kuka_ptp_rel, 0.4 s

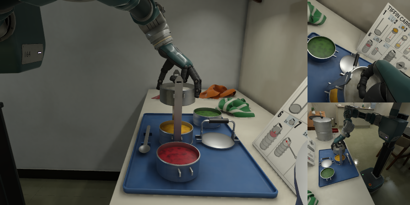R joints 101 34 -103 106 67 -81 94, 556 -61 181, -13 6 -99, 94 -32 -14, 64, tips 9 -6 123, 19 31 85, 3 115 124, -14 113 119, -18 33 81. Torso joints 689. Camera 432 -657 325, 9 95 -30, 100 -9 -1

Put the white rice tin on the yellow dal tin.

PTP_REL {A1 -5.35, A2 -0.98, A3 -3.86, A4 -1.45, A5 -6.32, A6 4.63, A7 3.21}
GRIP(49.2)
SET_torso({t1 -1.0})
